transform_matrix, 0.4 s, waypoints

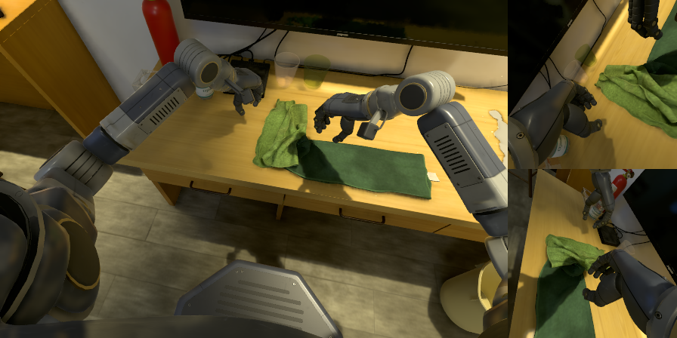R 526 -91 596, 2 3 -100, 55 84 4, 31, tips 15 24 124, 21 70 125, 4 70 125, -13 70 122, -28 72 109. L 583 127 586, 6 1 -100, -85 52 -4, 30, tips 15 -24 124, 21 -70 125, 4 -70 125, -12 -71 122, -28 -72 109. Camera 99 13 1104, 49 10 -87, 20 -98 0
right matrix: -0.836 0.549 0.023 0.526 0.549 0.835 0.032 -0.091 -0.001 0.039 -0.999 0.596; gripper: 0.031; thumb: 0.015 0.024 0.124; index: 0.021 0.070 0.125; middle: 0.004 0.070 0.125; ring: -0.013 0.070 0.122; little: -0.028 0.072 0.109
left matrix: -0.522 -0.851 0.057 0.583 -0.852 0.523 0.007 0.127 -0.035 -0.045 -0.998 0.586; gripper: 0.030; thumb: 0.015 -0.024 0.124; index: 0.021 -0.070 0.125; middle: 0.004 -0.070 0.125; ring: -0.012 -0.071 0.122; little: -0.028 -0.072 0.109

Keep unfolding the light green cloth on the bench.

right matrix: -0.818 0.575 0.019 0.530 0.575 0.817 0.029 -0.099 0.001 0.034 -0.999 0.597; gripper: 0.030; index: 0.021 0.069 0.125; middle: 0.004 0.069 0.125; ring: -0.013 0.069 0.122
left matrix: -0.498 -0.866 0.047 0.579 -0.867 0.499 0.012 0.130 -0.034 -0.035 -0.999 0.587; middle: 0.004 -0.069 0.125; little: -0.027 -0.072 0.109
